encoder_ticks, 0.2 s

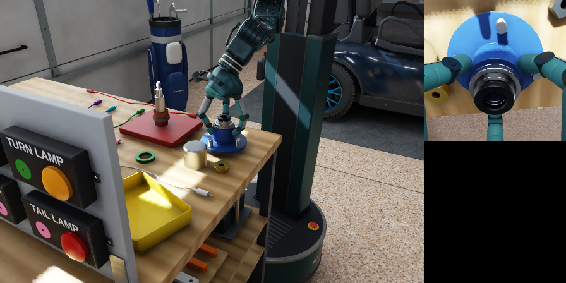R joints -27 4 93 -31 -72 -127, 434 120 899, 1 0 -100, -92 39 0, 57, tips 0 -37 151, 31 18 151, -32 18 152. Torso joints 835. Base. Camera 1040 665 1308, -63 -61 -49, -70 72 0
1739,2095,3108,1690,1233,608,57,0,-37,151,31,18,151,-32,18,152,835,0,0,2048

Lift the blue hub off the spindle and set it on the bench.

1739,2094,3108,1690,1232,608,69,0,-44,151,37,22,151,-38,21,152,835,0,0,2048
